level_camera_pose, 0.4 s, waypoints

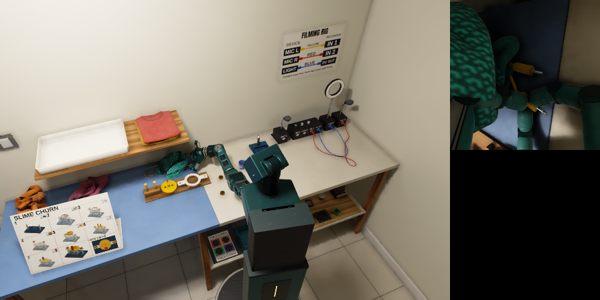R -257 1384 1371, -60 79 9, 79 61 -11, 8, tips 0 -6 134, 14 8 136, -13 8 136. Base. Camera 2196, -2 68 74, 100 2 0
R436846593440579509579561489008t500500500i500500500m500500500 B500500500

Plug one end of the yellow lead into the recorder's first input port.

R440841594440579509578561488000i497498498m504498498
